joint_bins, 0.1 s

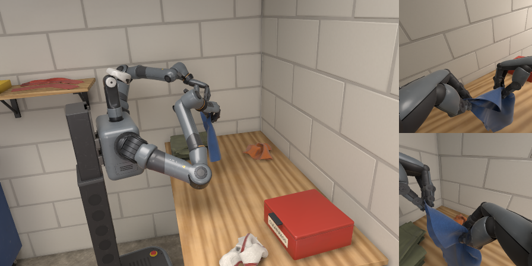R joints 50 43 -18 137 51 -97 82, 507 -49 333, 14 53 -84, 99 -7 12, 0, tips 16 36 125, 24 53 126, 6 52 126, -13 49 121. L joints 141 84 -110 123 113 -42 53, 523 61 385, -1 -39 -92, -94 31 -12, 0, tips 15 -37 124, 24 -50 125, 6 -52 126, -13 -47 121. Torso joints 568. Base. Camera -79 -1425 844, 33 87 -37, 92 -38 -6

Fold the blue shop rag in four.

131 125 121 130 125 126 135 0 128 128 128 128 128 128 128 128 128 128 128 128 128 137 128 133 128 125 125 0 128 128 128 128 128 128 128 128 128 128 128 128 128 128 128 128
